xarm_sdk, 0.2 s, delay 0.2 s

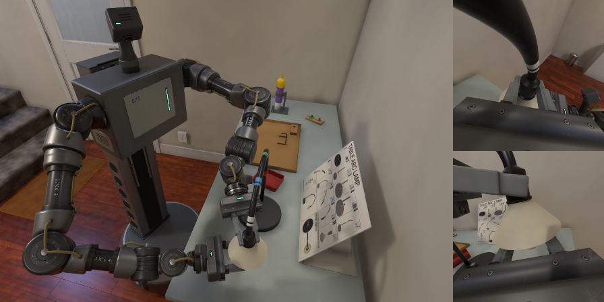R 683 -178 184, 74 68 0, 68 -74 0, 54. L 681 -186 266, 71 -63 -31, -67 -74 -3, 32. Base. Camera 857 -533 863, -46 64 -62, 81 59 0
right.set_servo_cartesian([682.8, -178.2, 183.7, 9.7, -89.8, -147.1])
right.set_gripper_position(414)
left.set_servo_cartesian([681.5, -185.5, 265.6, -174.2, -71.7, -47.9])
left.set_gripper_position(248)
base.move(0.0, 0.0, 0.0)

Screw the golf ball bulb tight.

right.set_servo_cartesian([682.1, -180.1, 183.2, -45.4, -89.7, -125.1])
right.set_gripper_position(383)
left.set_servo_cartesian([681.8, -185.7, 265.4, -173.9, -71.3, -48.2])
left.set_gripper_position(2)
